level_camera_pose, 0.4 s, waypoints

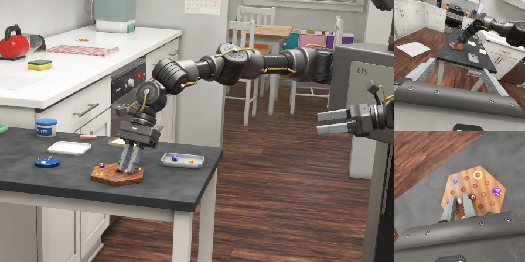R -163 573 1690, -27 87 -42, -84 0 55, 18. L 338 405 1616, -96 22 19, 18 -4 98, 110. Camera 1426, 1 26 96, 100 -5 0
R459643672473587458416500555018 L585601654404522519518496598110

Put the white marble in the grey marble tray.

R459643672473587458416500555009
